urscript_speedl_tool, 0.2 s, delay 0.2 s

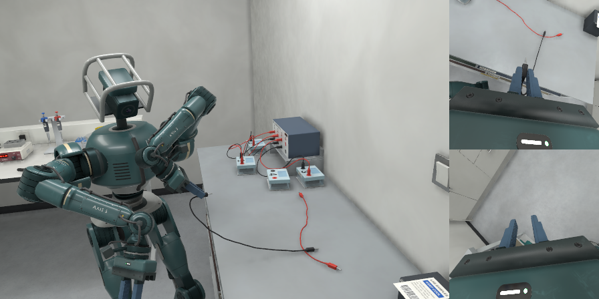R -285 670 723, -17 82 -54, -85 15 50, 30. L -114 529 1054, 67 71 19, 28 -1 -96, 11. Base. Camera 765, -2 34 94, 100 6 0

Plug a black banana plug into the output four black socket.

speedl(in_tool([0.000, 0.000, 0.000, 0.00, 0.00, 0.00]), a=5) # right
rq_move(186) # right
speedl(in_tool([-0.010, 0.010, -0.016, -0.01, 0.02, -0.01]), a=5) # left
rq_move(255) # left
set_base([0.000, 0.000, 0.00])
